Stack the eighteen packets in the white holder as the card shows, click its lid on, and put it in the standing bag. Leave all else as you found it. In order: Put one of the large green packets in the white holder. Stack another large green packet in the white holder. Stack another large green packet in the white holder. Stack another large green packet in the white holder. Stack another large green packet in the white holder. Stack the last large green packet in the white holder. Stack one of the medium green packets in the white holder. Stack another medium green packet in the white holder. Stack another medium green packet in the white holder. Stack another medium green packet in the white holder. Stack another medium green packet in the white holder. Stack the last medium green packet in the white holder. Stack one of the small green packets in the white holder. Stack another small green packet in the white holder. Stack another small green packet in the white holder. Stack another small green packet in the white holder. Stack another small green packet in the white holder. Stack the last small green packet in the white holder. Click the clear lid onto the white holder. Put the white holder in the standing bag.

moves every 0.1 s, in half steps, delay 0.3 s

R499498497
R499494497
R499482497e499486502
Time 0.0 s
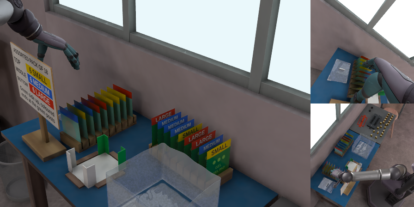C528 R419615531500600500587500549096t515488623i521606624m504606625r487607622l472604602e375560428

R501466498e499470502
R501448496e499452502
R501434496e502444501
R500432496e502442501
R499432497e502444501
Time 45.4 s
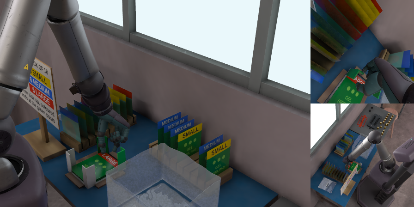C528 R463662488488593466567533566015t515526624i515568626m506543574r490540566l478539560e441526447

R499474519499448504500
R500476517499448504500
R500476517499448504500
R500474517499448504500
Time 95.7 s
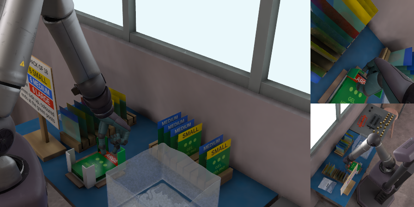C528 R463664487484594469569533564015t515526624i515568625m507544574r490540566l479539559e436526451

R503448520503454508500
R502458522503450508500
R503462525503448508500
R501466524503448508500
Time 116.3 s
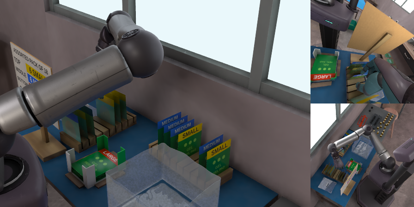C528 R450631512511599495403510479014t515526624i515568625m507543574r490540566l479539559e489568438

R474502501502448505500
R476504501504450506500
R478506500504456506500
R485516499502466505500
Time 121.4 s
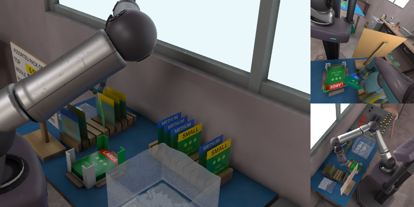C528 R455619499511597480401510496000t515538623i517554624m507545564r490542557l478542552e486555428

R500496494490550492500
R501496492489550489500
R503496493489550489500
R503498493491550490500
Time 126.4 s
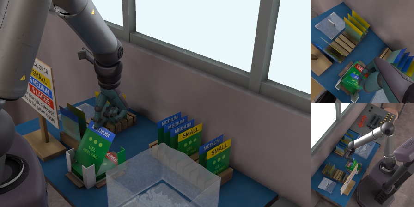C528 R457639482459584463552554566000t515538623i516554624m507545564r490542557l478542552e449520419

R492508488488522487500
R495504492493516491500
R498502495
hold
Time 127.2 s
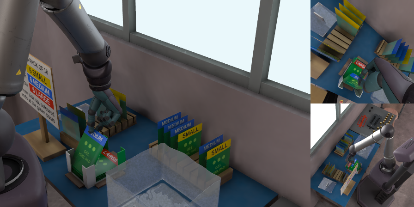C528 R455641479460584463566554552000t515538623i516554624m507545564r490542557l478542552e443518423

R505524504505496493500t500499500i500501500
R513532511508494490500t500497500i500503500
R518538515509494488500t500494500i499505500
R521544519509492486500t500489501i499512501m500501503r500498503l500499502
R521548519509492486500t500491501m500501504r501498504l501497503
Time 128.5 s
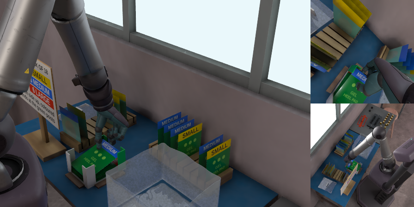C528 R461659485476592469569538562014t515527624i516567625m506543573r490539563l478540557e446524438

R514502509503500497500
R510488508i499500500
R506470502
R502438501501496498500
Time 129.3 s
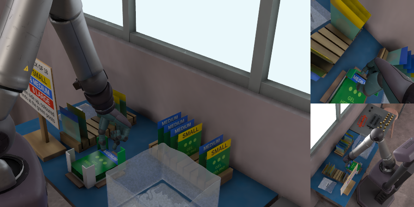C528 R463659487481594473570533564014t515526624i515568625m506543574r490540566l479539560e444524441

R488472504503450508500
R488482504505448508500
R488486504505448508500
R489486502506448507500e560522450
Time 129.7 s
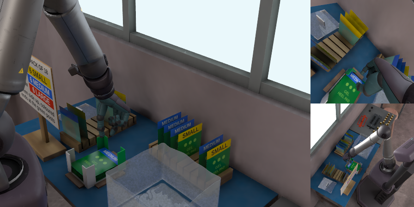C528 R462648488483594471559533574014t515526624i515568625m506543574r490540566l479539560e444519428

R489486502506448507500e562528449
R488486504506448507500
R488486504505448508500
R488486504505448508500
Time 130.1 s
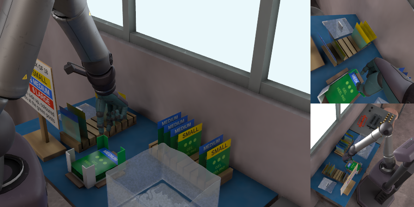C528 R461645488488594469535533588014t515526624i515568625m506543574r490540566l479539560e451521421

R489486502505448508500
R489486502505448508500
R488486504505448508500
R486486503505448508500
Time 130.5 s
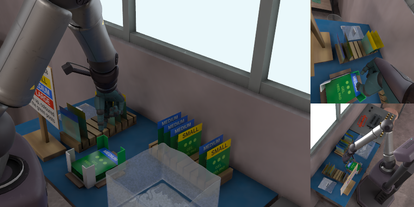C528 R459643489493595469507531595014t515526624i515568625m506543574r490540566l479539560e461526413

R488486504506448507500
R489486502506448507500
R489486502506448507500
R489486502505448508500
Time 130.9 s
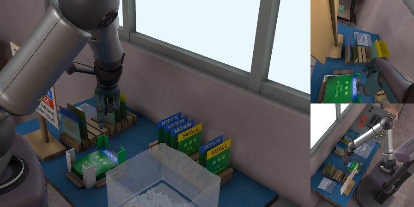C528 R457641490497595470479528593014t515526624i515568625m506543574r490540566l479539560e471534408

R486486503503448508500
R488486504503450508500
R486488503503450508500e541556509
R486488503505450508500
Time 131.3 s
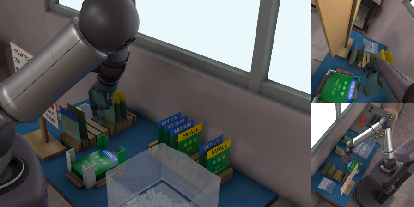C528 R456639491502596473452524584014t515526624i515568625m506543574r490540566l479539560e479542405

R486488503505448508500
R483488504506448507500
R483488506506448507500
R480490507504448506500
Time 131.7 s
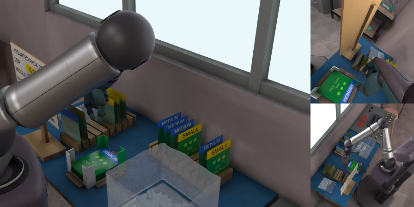C528 R454637492505597476430520568014t515526624i515568625m506543574r490540566l479539560e485551406

R480490507503448508500
R477490508503448508500
R476492508503448508500
R473492509506448507500
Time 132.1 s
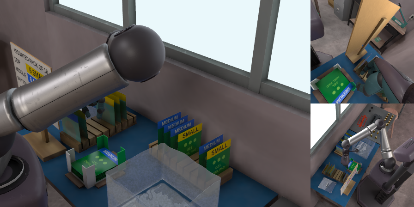C528 R452636493507598481412515546014t515526624i515568625m506543574r490540566l479539560e489557410

R472492511506448507500
R472492511506448507500e508534552
R472494511503448508500
R472494513503450508500
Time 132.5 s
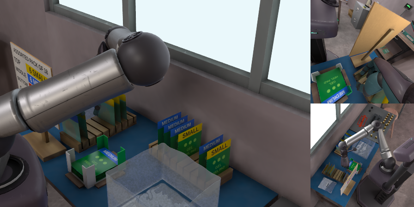C528 R448635495508599486402511519014t515526624i515568625m506543574r490540566l479539560e492562417

R470494512503450508500
R470492512506448507500
R470492510506448507500
R472492511506448507500
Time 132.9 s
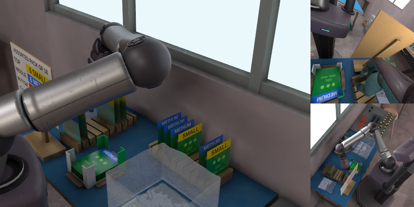C528 R444634497507599491401507491014t515526624i515568625m506543574r490540566l479539560e493567425

R472494511503448508500
R472494513503448508500e486522559
R472494513503450508500e487526557
R472496511504452506500
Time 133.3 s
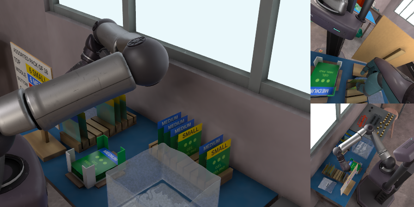C528 R439633500506600496407504464014t515526624i515568625m506543574r490540566l479539560e491570434

R475500510504456506500
R481512505503466503500
R488520504
R494520500502490501500
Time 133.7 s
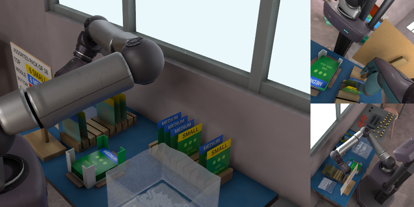C528 R435632502502600499420501440014t515526624i515568625m506543574r490540566l479539560e489574443

hold
hold
hold
hold
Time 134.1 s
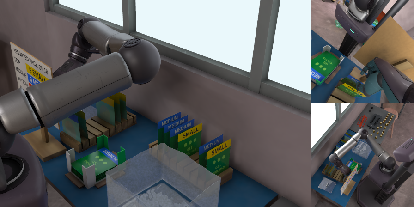C528 R432634503501600500430501429014t515526624i515568625m506543574r490540566l479539560e488576447

R499506497t500505501i500495500
R501512498t500510501
R501520498t500507500i501494500
R500526500t500506500i501494500
R502526501499500502500t500501500i500498500
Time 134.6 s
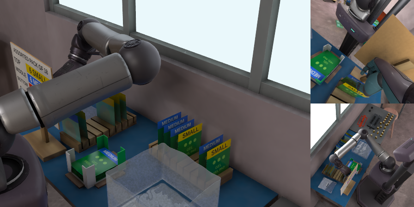C528 R432635503501600501430501428013t515527624i515567626m506543574r490540566l479539560e488576448

R502524501t500506498i500495498m500500499r500500498l500500499
Rt500501500i500499500m500500501r499500500l500501500
Rt500504499i501495499m500500499r500500499l500500499
Rt500505499i501494499m500500497r500500497l500500498
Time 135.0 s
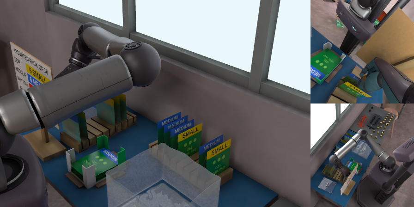C528 R433639504500600500430501428001t515535625i516560626m506543574r490540566l479539560e488578448

Ri501494498l501500497
Rt500497501i500502501m500500502r500500501l500500501
Rt500496501i499503501m500500502r500500502l500500502
Rt500499500m500500502r500500503
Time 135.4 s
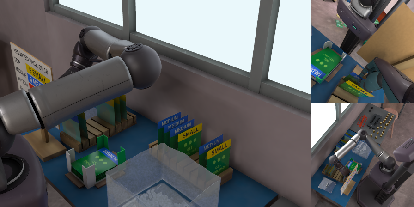C528 R433641504500600500430500428000t515539624i516555625m506543573r490540565l479539558e488579448

Rt500506498i500495498m500500499r500501500l500500499
Rt500508498i501493498m500500497r500500497l501500497
Rt500503501i501497501m500500501r500500501l500500501
Rt500501500i500499500m500500501r500500501l500500501
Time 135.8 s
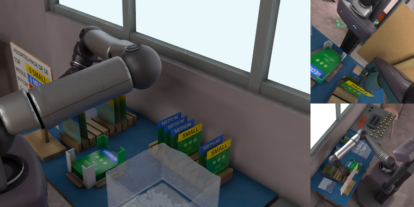C528 R433641504500600500430500428000t515537624i516557625m506543573r490540565l479539559e488579448

Rt501504498i501495498m500500499r500501499l500500499
Rm500500497r500500497
Rt501508498i501492498m500500497r500500497
R499496497i501493498m500500497r500500497l501501498
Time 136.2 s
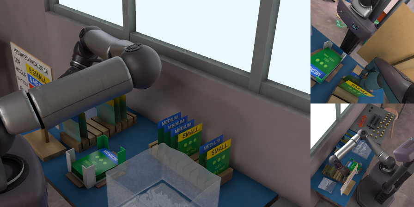C528 R433641504500600500430500428000t515539625i516555626m506543573r490540566l479539559e488579448

R499486497501500498500m500500497r500500497l501501498
R498470495503500497500m500500497r500500497l501501498
R498444495504500495500m500500497r500501497l500500498e497474490
R500422489504500495500
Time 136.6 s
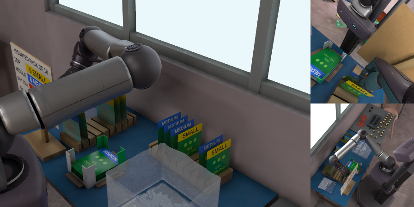C528 R433641504500600500430500428000t515540624i516554625m506543570r490540562l479539556e488579448

R523414468502506494500
R549422444500510496500m500501498r499501499l500501499
R576438420497516497500
R589454408497520497500e530472379
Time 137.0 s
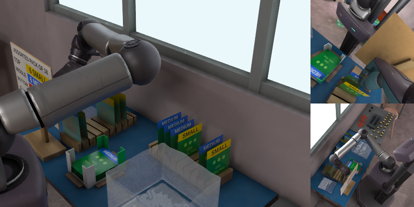C528 R433634504502600502430503428000t515540624i516554625m506544566r491541559l479540553e488576447

R591464408495526496500e523478378
R583472418493532495500e515480388
R559480446490538492500e505480420
R534486472488544491500
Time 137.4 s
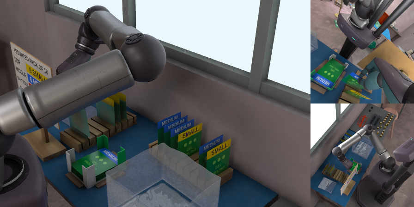C528 R443623494504600501426504433000t515540624i516554625m506545564r490542558l478541553e491569433

R515492495488548491500
R504494506488550491500
R503496510488550491500
R501496509489550489500
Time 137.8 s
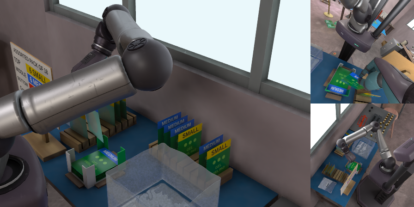C528 R454620483507600496414504449000t515540624i516554625m506545564r490542558l478541553e493565418

R503496510491550490500
R503494510491550490500
R503494510490552492500
R503496510490552492500
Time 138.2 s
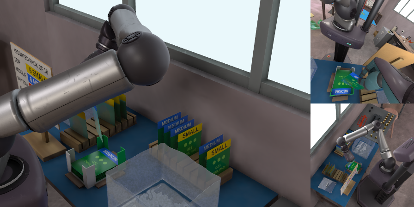C528 R455619485510599487404506473000t515540624i516554625m506545564r490542558l478541553e491561416

R503496510490550492500
R501496509491550490500e488476487
R502498507491550490500
R503498508491550490500
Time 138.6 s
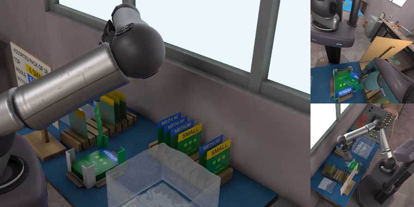C528 R455618486510597479401510501000t515540624i516554625m506545564r490542558l478541553e489557414

R503498508490550492500
R502500507490550492500
R502500505490550492500
R502500505489552489500
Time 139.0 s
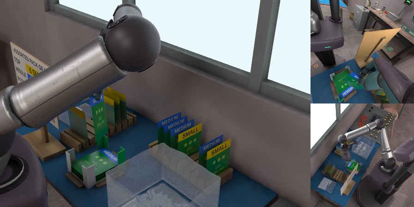C528 R456618487508595471405516527000t515540624i516554625m506545564r490542558l478541553e487553412

R503502503489552489500
R502502505489550489500
R503504503490550492500
R503504503490550492500
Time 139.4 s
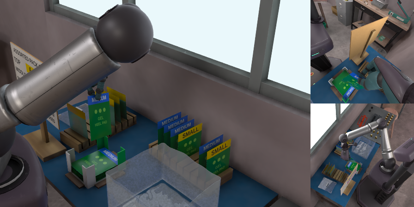C528 R456618488503593464417523551000t515540624i516554625m506545564r490542558l478541553e483547410

R504504501490550492500
R501504503491550490500e468468494
R501504503491550490500
R502506501489552489500
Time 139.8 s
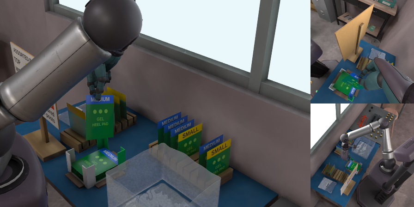C528 R456619489497591458435530570000t515540624i516554625m506545564r490542558l478541553e478541409

R504506501488552491500
R504506501490550492500
R502504501491550490500
R502504501491550490500
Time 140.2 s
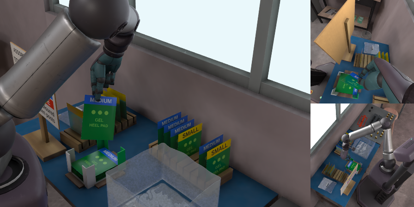C528 R457620490489588455458537583000t515540624i516554625m506545564r490542558l478541553e473536408

R502504501489550489500
R502504501488550491500
R504504501488550491500
R504504501491550490500
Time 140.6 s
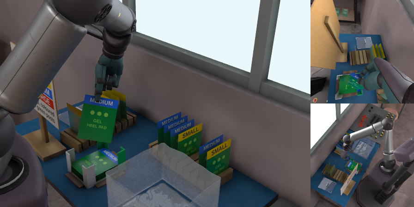C528 R457620490481587454484544589000t515540624i516554625m506545564r490542558l478541553e466530409

R502504501491550490500
R502504501491552490500
R503504499488552491500
R503506499488550491500e468484518
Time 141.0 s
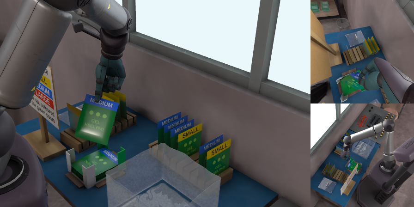C528 R457621491472585455511550586000t515540624i516554625m506545564r490542558l478541553e459525411

R503520499490546492500
R501534498492540493500
R501544498494528493500
R499542497
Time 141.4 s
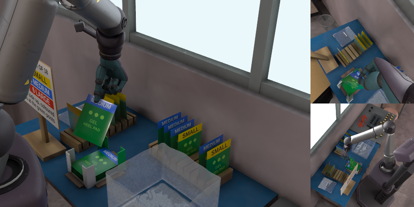C528 R457622491464584459536553576000t515540624i516554625m506545564r490542558l478541553e452521414

R499530497
hold
hold
hold
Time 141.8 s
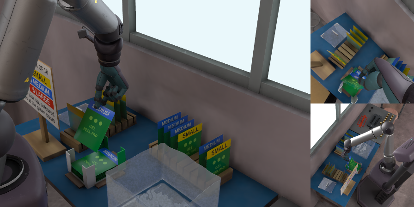C528 R457628492460583462551555566000t515540624i516554625m506545564r490542558l478541553e452521418

hold
R507506488501502498500
R513516477
R523528464
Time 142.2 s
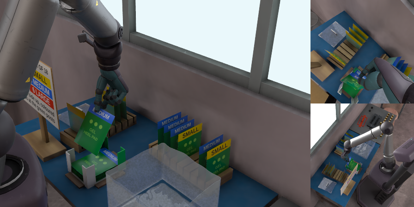C528 R457630492460584463552554566000t515540624i516554625m506545564r490542558l478541553e452522419

R526538454503500499500
R516538457
R505532464
R493520474
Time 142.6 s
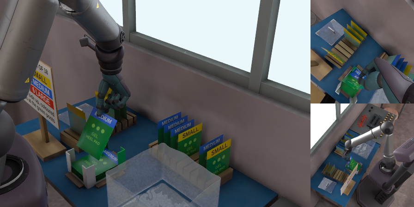C528 R460633488460584463553554566000t515540624i516554625m506545564r490542558l478541553e452522418

R486512480
R479506483
R473502486
R473500487499502497500
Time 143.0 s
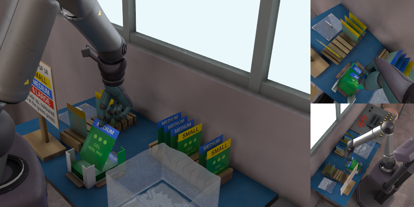C528 R461638483460584464553553566000t515540624i516554625m506545564r490542558l478541553e453522416

R477500487495506496500
R482504485492514493500
R487508484489522489500
R491508486487526489500
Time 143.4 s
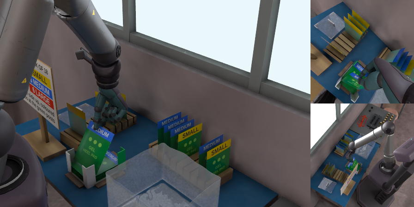C528 R457639481461584464553553566000t515540624i516554625m506545564r490542558l478541553e451521416

R492506488487524489500t502508497i501494498
R495504492
hold
R500500496499504497500
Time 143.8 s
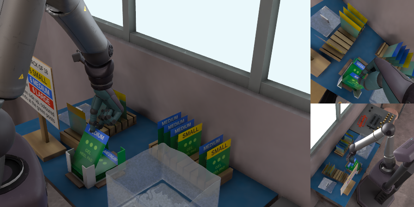C528 R455640479461584463563554556000t515540624i516554625m506545564r490542558l478541553e447519419

hold
hold
hold
R498506499503498499500t501506498i501495498
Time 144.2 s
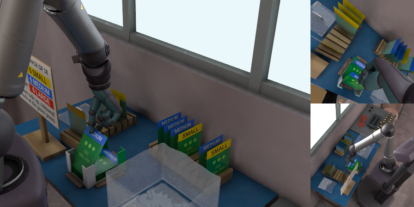C528 R455641479461584463567554551000t516541624i517555625m506545564r490542558l478541553e445519421

R499512502503496497500t500502500i500498500
R506522507507496494500t500499500i500501500
R515530512509494493500t500497500i499503500
R518538515510494491500t501494500i500505500e527514523
R521544519511494489500t500485500i499513499m500501503r500500502l500498502
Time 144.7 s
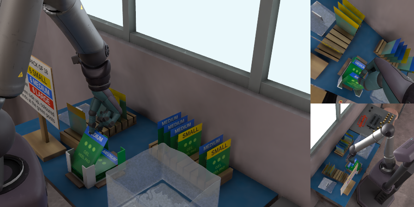C528 R455641479462585463567553552000t516540624i517555626m506545564r490542558l478541553e445519421

R521548517511494487500t500488500i499510499m500501504l501498503
R520554516511494487500t499492500i499507500m500498507r500499506l501498503
R515554512511494487500m500498506l500500504
R510554508511496489500r500499505
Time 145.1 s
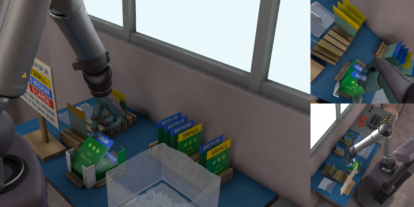C528 R458647481467588466568547556004t516534624i516561626m506545565r490542558l478541553e448521424

R507548503511496489500i500499500m500500502r500500502l500500503
R504540501510498491500m500500502r500500502
R505528504
R509518505
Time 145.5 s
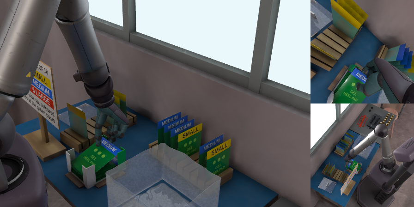C528 R461656484474592470569539561015t515526624i515569626m507543572r490541564l478539558e450523432

R512510509503500497500
R514502509
R509488505503498497500
R510472502503496497500
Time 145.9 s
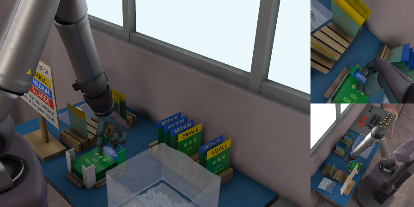C528 R462662485477594474570535563015t515525624i515568626m507543574r490541566l478539559e449525439

R522450493505488498500
R537434486506476500500
R555432478508464501500
R570438473508456501500
